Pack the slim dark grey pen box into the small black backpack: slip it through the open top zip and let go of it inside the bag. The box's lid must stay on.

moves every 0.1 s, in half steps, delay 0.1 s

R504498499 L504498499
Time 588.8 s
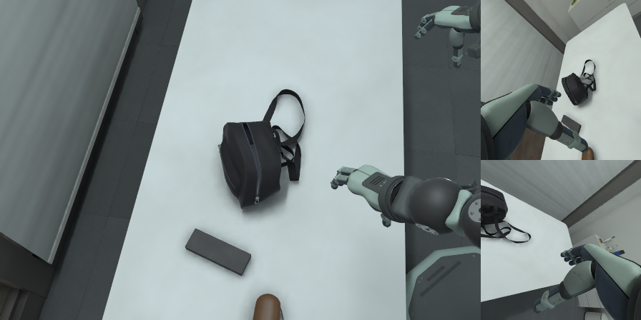C561 R595678410499600500440500580081t513490603i518589604m503590605r489590602e675611392 L549678326501600500559499419081t513510603i518411604m503411605r489410602e611599327

Lm500501500
Li498500500m500516499r500509501
Li497500500m500537488r500536496
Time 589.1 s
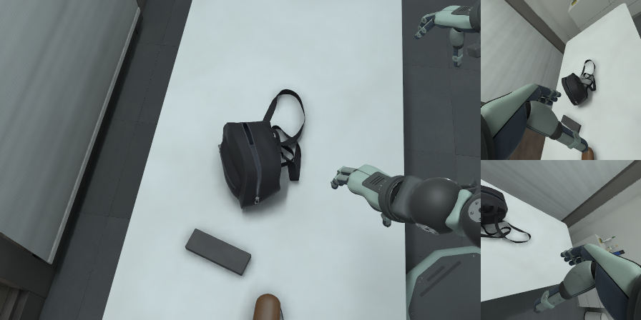C561 R595678410499600500440500580081t513490603i518589604m503590605r489590602e675611392 L549678326501600500559499419081t513510603i518411604m503411605r489410602e611599327

Li496500500m501548468r502554473
Li497500500m502537463r502545457
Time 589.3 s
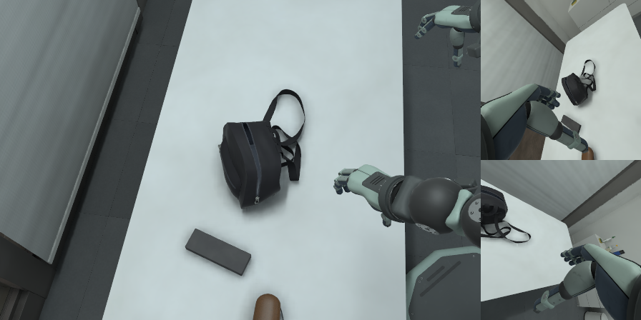C561 R595678410499600500440500580081t513490603i518589604m503590605r489590602e675611392 L549678326501600500559499419074t513510603i516411604m503437600r489432602e612599327

Li498500500m502517472r502523461
hold
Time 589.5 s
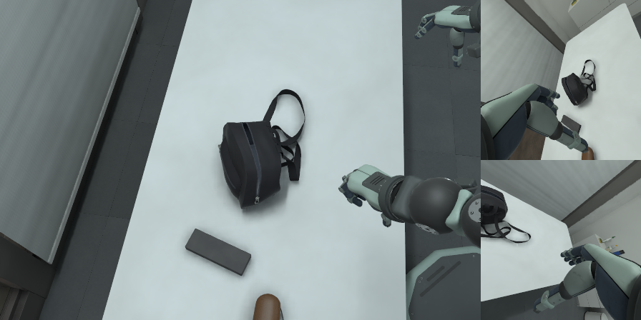C561 R595678410499600500440500580081t513490603i518589604m503590605r489590602e675611392 L549678326501600500559499419062t513510603i514411604m505462573r491466571e612599327

Lm500502494r500501493
Lm500500496r500499495
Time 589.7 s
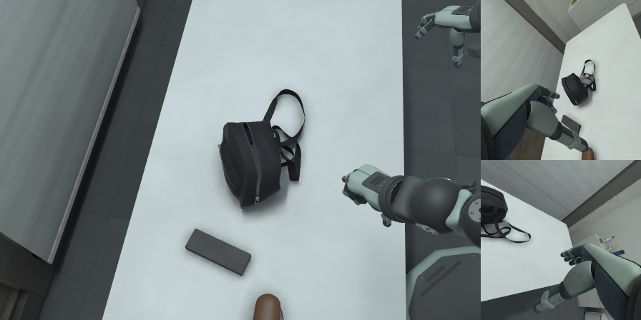C561 R595678410499600500440500580081t513490603i518589604m503590605r489590602e675611392 L549677326501600500559499419061t513510603i513411604m505463566r491467559e612599327

L498506498502494500500t500497501i500504501
L488516500504486498500t500495501
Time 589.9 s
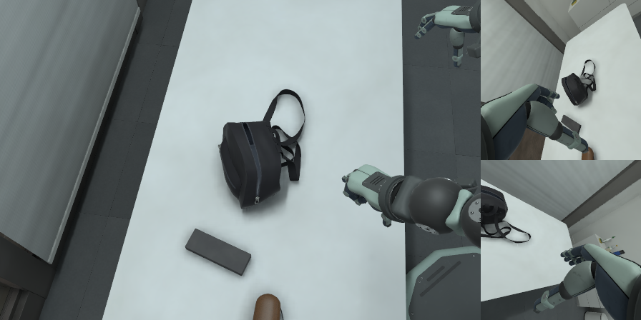C561 R595678410499600500440500580081t513490603i518589604m503590605r489590602e675611392 L549678326501600500559499420061t513511603i513411604m505464564r491467557e612599327

L478532499505476495500t500496501
L467544498509468493500t500496501i500503501
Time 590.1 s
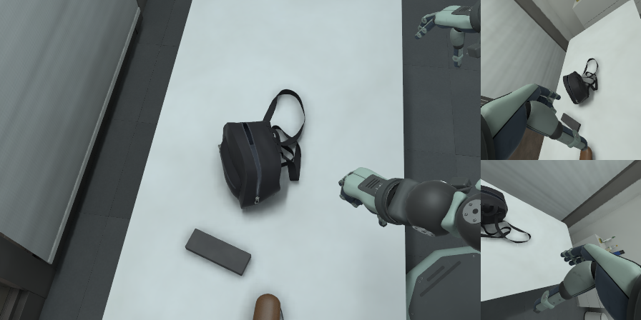C561 R595678410499600500440500580081t513490603i518589604m503590605r489590602e675611392 L547680326502600501565500424056t513507604i513415605m505463563r491466555e610600327

L457558497513456492500t500496501i500505501m500500499
L447572499515446492500t500490502i500511502m500500498r500500498
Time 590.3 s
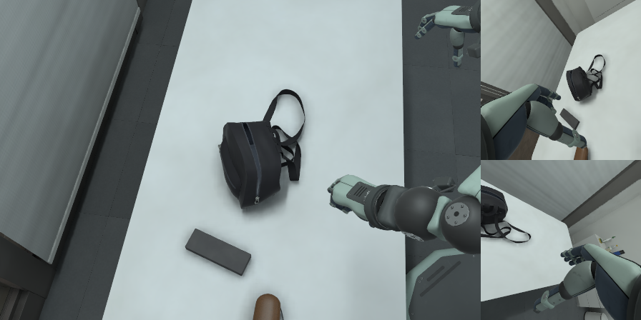C561 R595678410499600500440500580081t513490603i518589604m503590605r489590602e675611392 L543685326505600506574500433053t513506605i513416605m505463563r491466555e606601328

L441580498517440492500t500499500i500501500m500500499r501500500
L441580498519440493500t500493501i500506501m500500499r500500499e439558530
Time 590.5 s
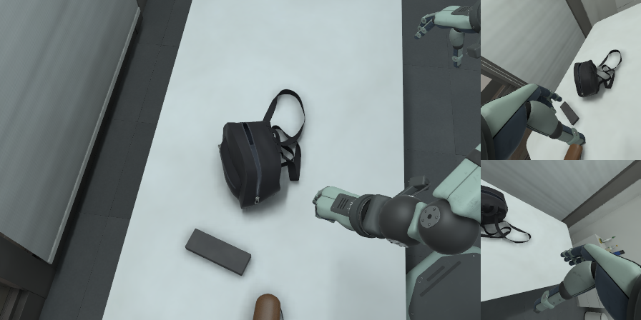C561 R595678410499600500440500580081t513490603i518589604m503590605r489590602e675611392 L537694326507599512587500450046t513501606i513422607m505463562r491466554e600605330

L441580498520440495500t500504499i500495499m500500501r500500501
L441580498520438497500t500499500i500501500
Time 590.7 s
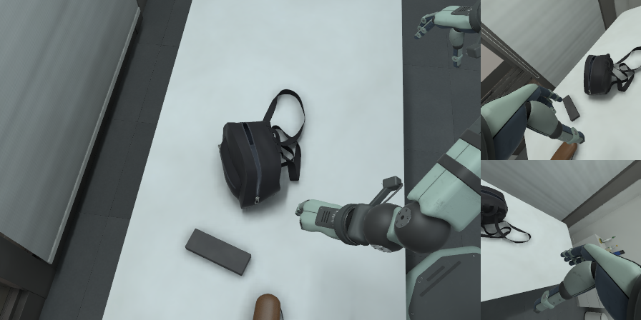C561 R595678410500600500440500580081t513490603i518589604m503590605r489590602e675611392 L530703326505598521596501471044t513500606i513423607m505463561r492466554e593611332

L443578497520438499500t500494500i500506500m500500498r500500499
L445580497520438501500t500488501i500513501r500500497
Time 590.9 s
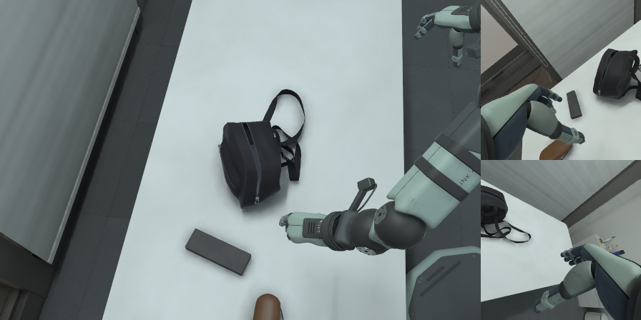C561 R595678410499600500440500580081t513490603i518589604m503590605r489590602e675611392 L524711326501596528600501493046t513501605i513421606m505463562r492466555e588618335

L443580499521440503500t500504499i500495499m500500501r500500501
L444580501521440505500
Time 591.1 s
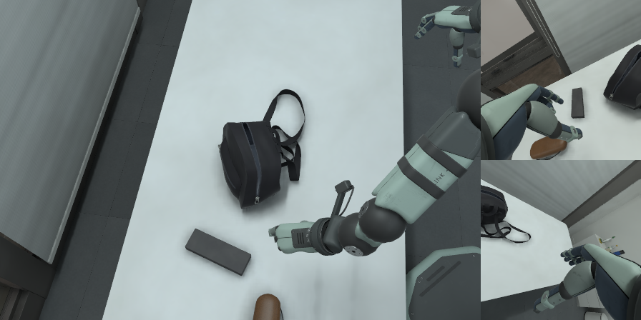C561 R595678410499600500440500580081t513490603i518589604m503590605r489590602e675611392 L517720326494594534599501516035t513493606i513430607m505463560r492466553e584625339

L444582501519438508500e487586536
L444582501517438510500e488592532
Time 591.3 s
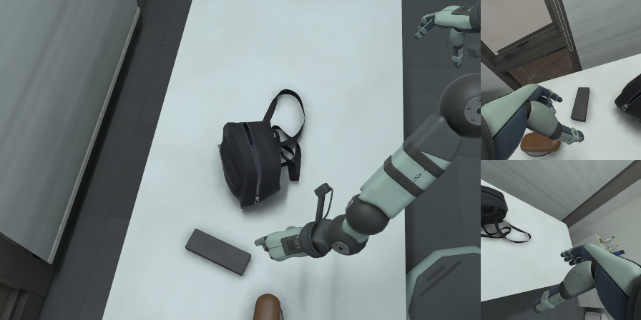C561 R595678410499600500440500580081t513490603i518589604m503590605r489590602e675611392 L511729326484591539593500537046t513501605i513420606m505463562r492466555e582633342

L444580501516438512500e484588518
L446580501516438514500e478590505
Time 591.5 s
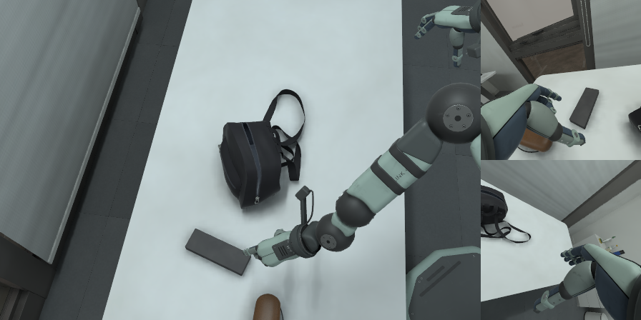C561 R595678410499600500440500580081t513490603i518589604m503590605r489590602e675611392 L504738326473588539583500556050t513503605i513418605m505463563r492466556e580643345

L450572500514442514500
L456562502512450513500
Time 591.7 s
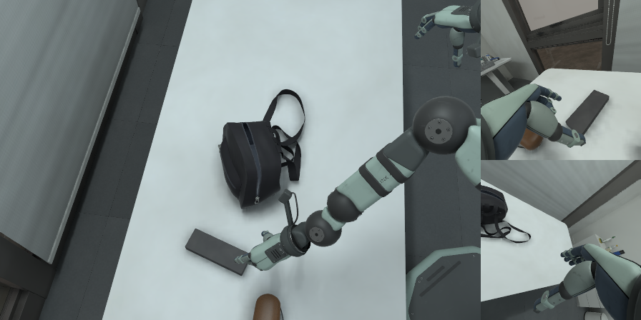C561 R595678410499600500440500580081t513490603i518589604m503590605r489590602e675611392 L498747326460584537568500573050t513503605i513418605m505463563r492466556e578652346

L468548502507460511500
L478534501505470507500
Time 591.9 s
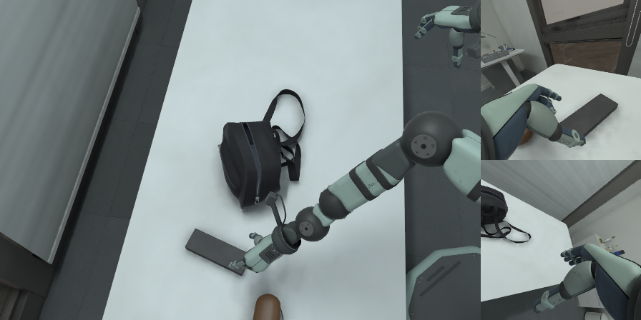C561 R595678410500600500440500580081t513490603i518589604m503590605r489590602e675611392 L493753326451581532555500584050t513503605i513418605m505463563r492466556e576660345

L488518502503482506500
hold
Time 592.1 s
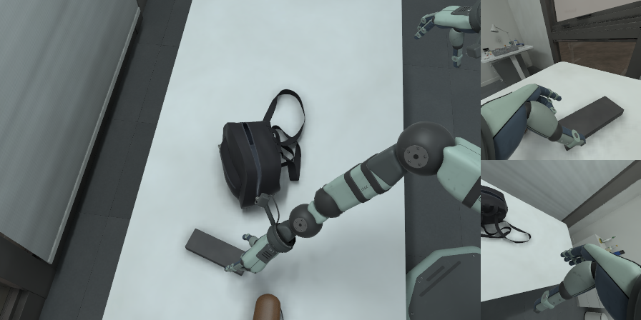C561 R595678410500600500440500580081t513490603i518589604m503590605r489590602e675611392 L490756326446579528546500589050t513503605i513418605m505463563r491466556e575666343

hold
hold
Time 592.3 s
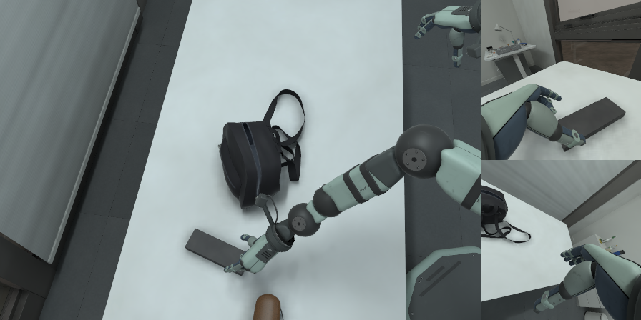C561 R595678410499600500440500580081t513490603i518589604m503590605r489590602e675611392 L490757326445579527545500589050t513503605i513418605m505463563r492466556e574667343

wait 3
L504496499
hold
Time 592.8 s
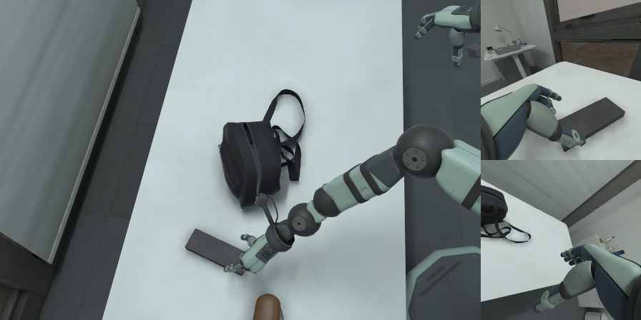C561 R595678410499600500440500580081t513490603i518589604m503590605r489590602e675611392 L490757326445579528545500589050t513503605i513418605m505463563r492466556e574667343

hold
L502498500
L504510499
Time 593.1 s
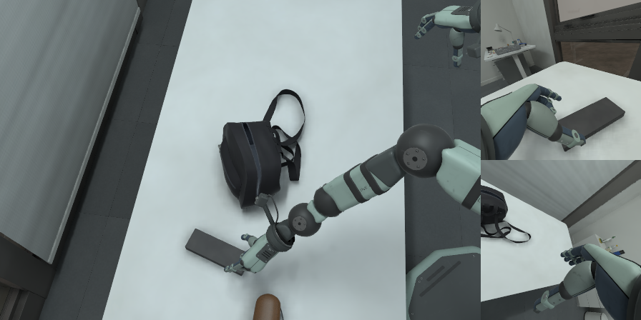C561 R595678410499600500440500580081t513490603i518589604m503590605r489590602e675611392 L490757326445579528545500589050t513503605i513418605m505463563r492466556e575667343

L508526497
L511546494
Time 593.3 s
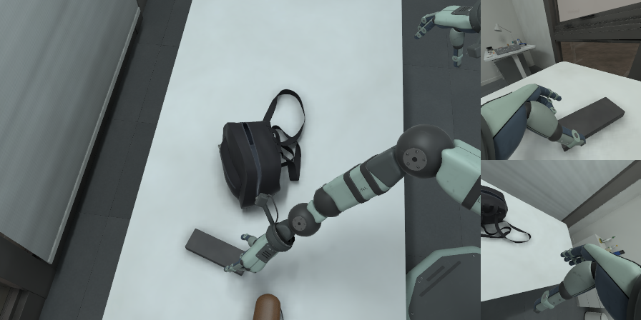C561 R595678410499600500440500580081t513490603i518589604m503590605r489590602e675611392 L490757326445579528545500589050t513503605i513418605m505463563r492466556e575668343

L512558496
L512552496
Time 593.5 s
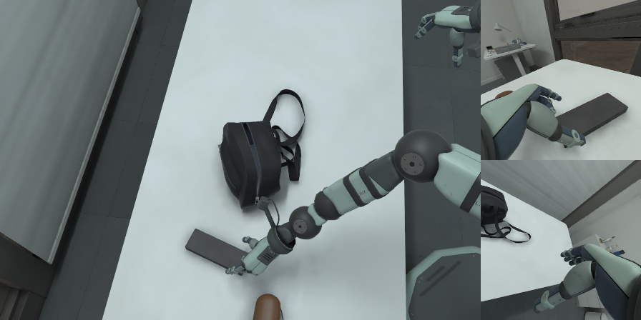C561 R595678410499600500440500580081t513490603i518589604m503590605r489590602e675611392 L491762326445579528545500589050t513503605i513418605m505463563r492466556e574672342

L510536497502500500500
L506518497
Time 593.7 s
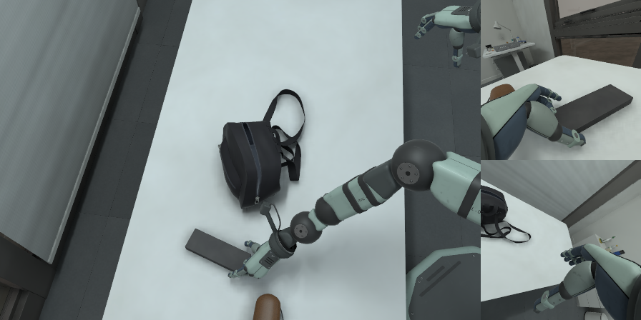C561 R595678410500600500440500580081t513490603i518589604m503590605r489590602e675611392 L492768326445579527545500589050t513503605i513418605m505463563r492466556e575678341

hold
hold
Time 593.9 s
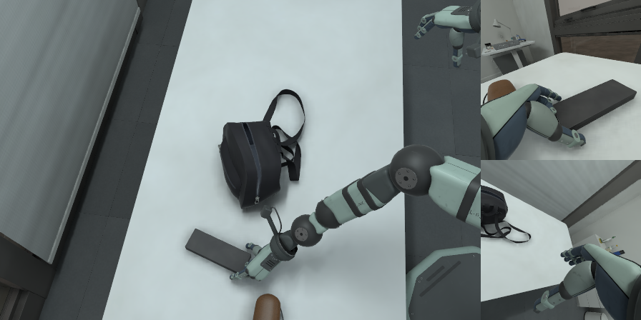C561 R595678410500600500440500580081t513490603i518589604m503590605r489590602e675611392 L492771325445579528545500589050t513503605i513418605m505463563r492466556e574680340

hold
L504498499
L504502499
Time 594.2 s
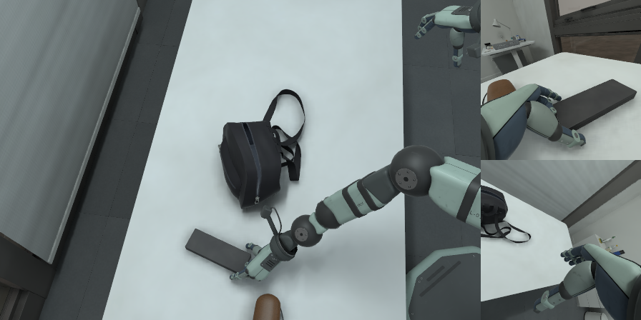C561 R595678410499600500440500580081t513490603i518589604m503590605r489590602e675611392 L492771325445579528545500589050t513503605i513418605m505463563r492466556e574680340

L504506499
L502508500
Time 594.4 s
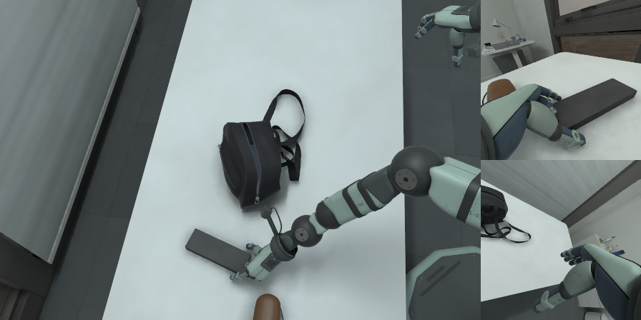C561 R595678410499600500440500580081t513490603i518589604m503590605r489590602e675611392 L493772325445579528545500589050t513503605i513418605m505463563r492466556e574680340

L502506500
L502498500i499500500
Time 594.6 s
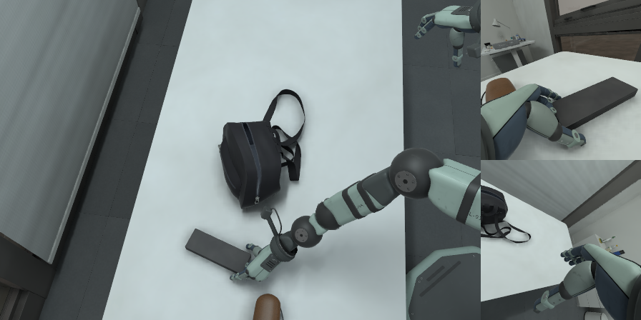C561 R595678410499600500440500580081t513490603i518589604m503590605r489590602e675611392 L492772325445578528545500589051t513504605i513418605m505463563r492466556e575681340

Lt499500500
hold
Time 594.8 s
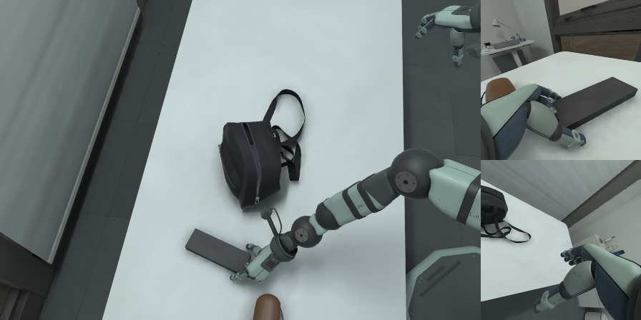C561 R595678410499600500440500580081t513490603i518589604m503590605r489590602e675611392 L492772325445579528545500589051t513504605i513418605m505463563r492466556e575681340

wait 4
Lt500496500i500504500
Lt500493500i500507500
Lt500489500i500510500
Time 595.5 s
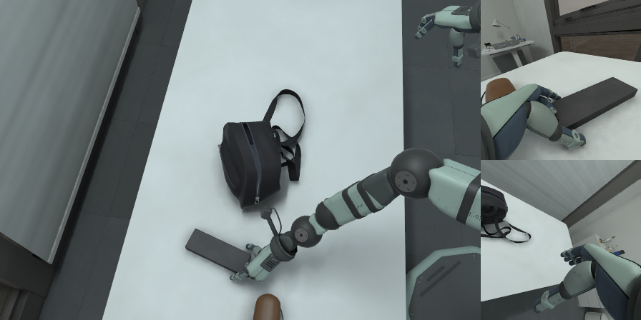C561 R595678410500600500440500580081t513490603i518589604m503590605r489590602e675611392 L492772325445579528545500589050t513503605i513418605m505463563r492466556e574681340

Lt499488500i500512500
Lt499492500i499507500
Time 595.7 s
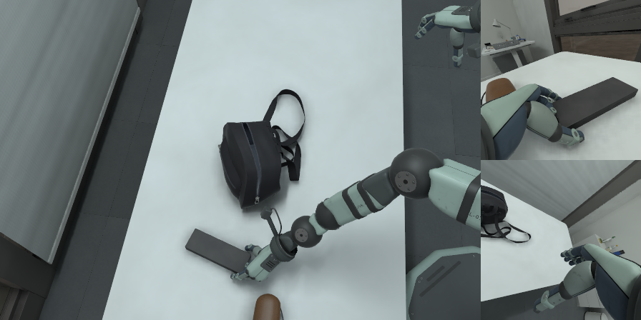C561 R595678410499600500440500580081t513490603i518589604m503590605r489590602e675611392 L492772325445579528545500589042t514498605i513423605m505463563r492466556e574681340

Lt499496500i500505500m500500499r500500499
Lt499493500i500508500m500500497r500500497
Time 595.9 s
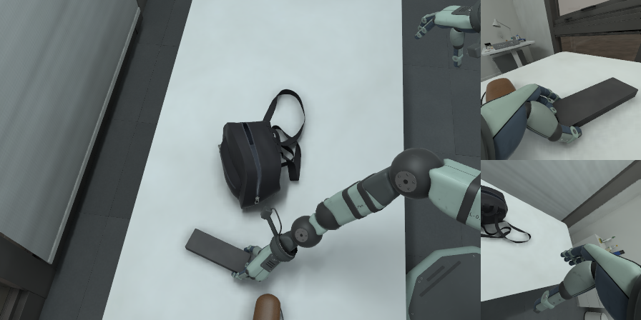C561 R595678410499600500440500580081t513490603i518589604m503590605r489590602e675611392 L492772325445579528545500589035t514493605i513428605m505463563r491466556e574681340

Lt500490500i501511500
Li500510500m500500497
Lt499489499i500511499m500500497r500500498
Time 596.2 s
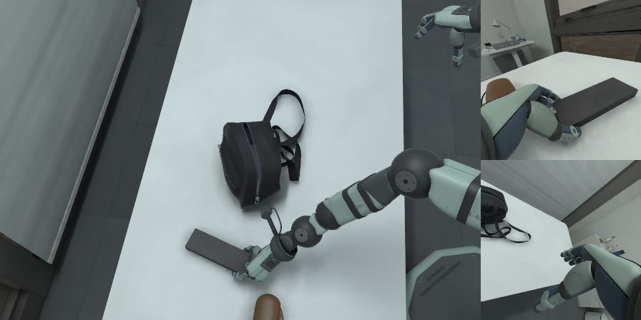C561 R595678410499600500440500580081t513490603i518589604m503590605r489590602e675611392 L492772325445579528545500589034t514492605i513429606m505463560r492466553e574681340

Lr500500498
Lm500500497r500500498
hold
Lt500489499m500500497r500500498
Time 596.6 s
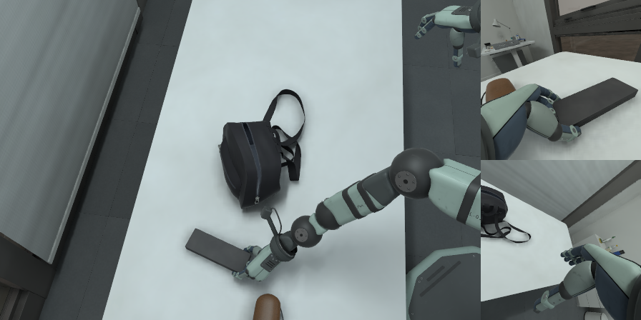C561 R595678410499600500440500580081t513490603i518589604m503590605r489590602e675611392 L492772325445578528545500589033t513492605i513429605m505463557r492466551e574681340

hold
Le493498491
Lm500499498r500499498e483490480
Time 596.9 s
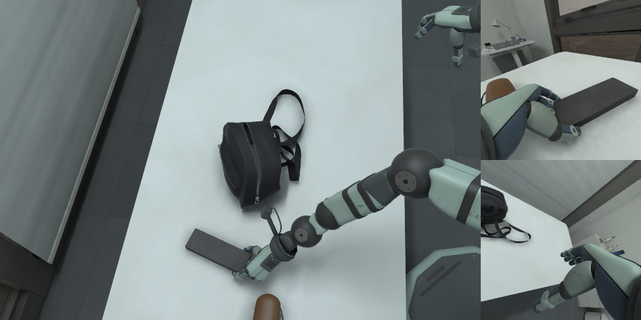C561 R595678410499600500440500580081t513490603i518589604m503590605r489590602e675611392 L492772325445578528545500589033t513492605i513429605m505463555r492466550e574681340

L504500498e476490473
Le474494469
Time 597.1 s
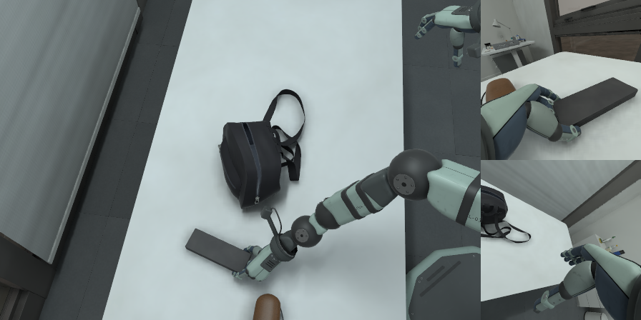C561 R595678410499600500440500580081t513490603i518589604m503590605r489590602e675611392 L492772325445579528545500589033t514492605i513429605m505463554r492466549e573680338

Le476494467
Lr500499499e475496465
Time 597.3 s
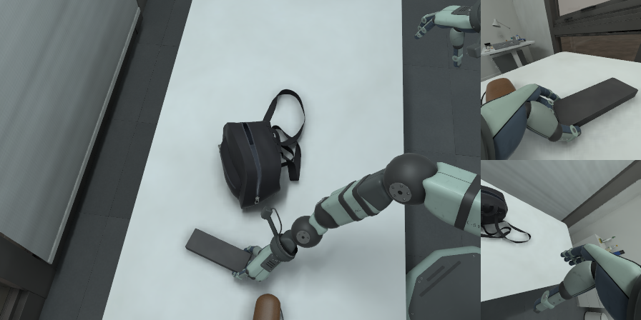C561 R595678410499600500440500580081t513490603i518589604m503590605r489590602e675611392 L492772325445578528545500589034t514492605i513429605m505462553r492465548e570679335

Le477498463
L502500498e479502462
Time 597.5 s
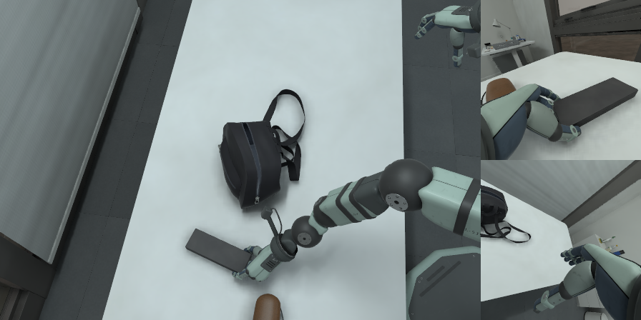C561 R595678410499600500440500580081t513490603i518589604m503590605r489590602e675611392 L492772325445578528545500589034t514492605i513429605m505462553r492465548e567678331

Le481504462
Le483508462
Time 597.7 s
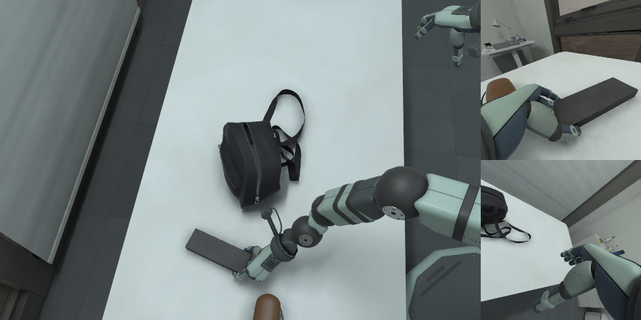C561 R595678410499600500440500580081t513490603i518589604m503590605r489590602e675611392 L492772326445578528545500589034t514492605i513429605m505462553r491464547e565677328

L504500498e483512462
L503494496e488500471
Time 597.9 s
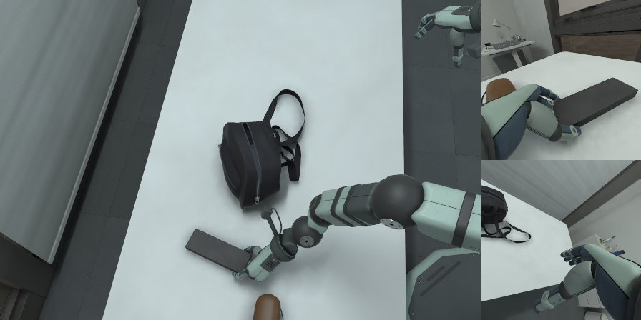C561 R595678410499600500440500580081t513490603i518589604m503590605r489590602e675611392 L492772326445578528545500589034t514492605i513430605m505462553r491464547e563677324

L503482496498500498500e489490481
L502466498496502497500e491472489
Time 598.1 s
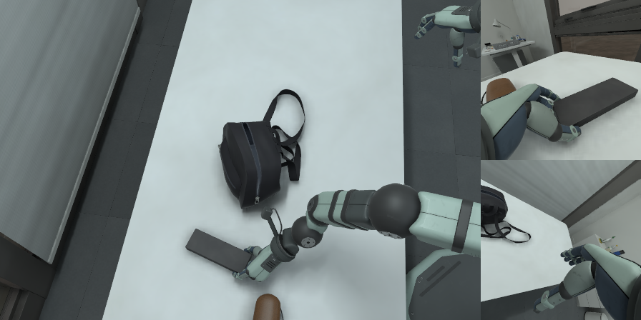C561 R595678410499600500440500580081t513490603i518589604m503590605r489590602e675611392 L493772325445579528545499589034t513492605i513430605m505462553r491464547e562677320

L500456500493506491500
L500450502490514483500
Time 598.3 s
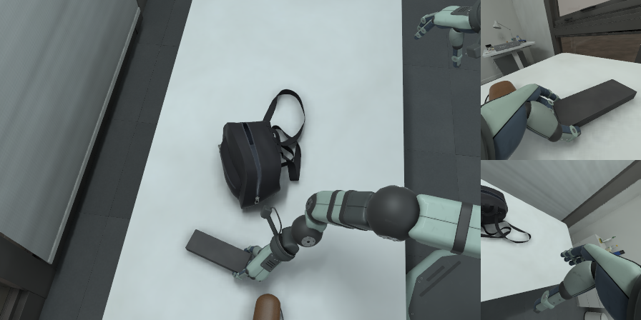C561 R595678410500600500440500580081t513490603i518589604m503590605r489590602e675611392 L492769325446580527546500589034t513492605i512430605m505462553r491464547e561674319

L500446502485520476500
L500440502480526470500
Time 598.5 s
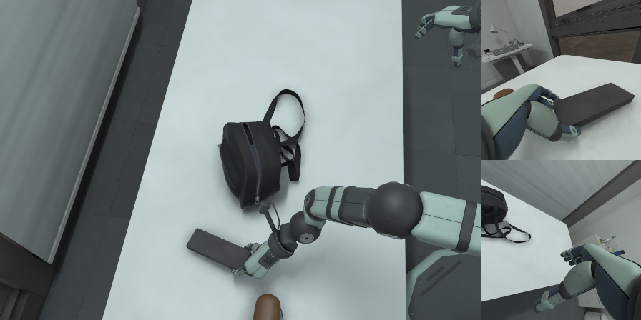C561 R595678410500600500440500580081t513490603i518589604m503590605r489590602e675611392 L492764326452584527550501587034t513492605i512430605m505462553r491464547e559668317

L499438504473532463500
L499436508467538462500
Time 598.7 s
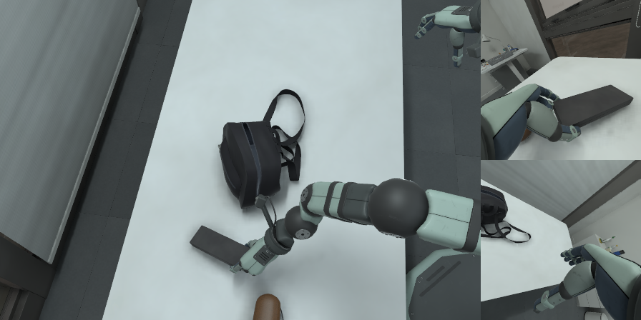C561 R595678410500600500440500580081t513490603i518589604m503590605r489590602e675611392 L493759326464590525558501582034t513492605i512430605m505462553r491464547e558661315

L500434514465542464500
L500430516464544468500
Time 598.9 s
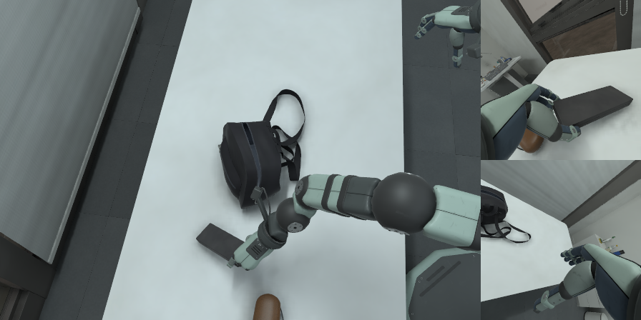C561 R595678410500600500440500580081t513490603i518589604m503590605r489590602e675611392 L493752326480596518569501573034t513492605i512430605m505462553r491464547e559654315

L503424522462546473500
L506416528465548478500
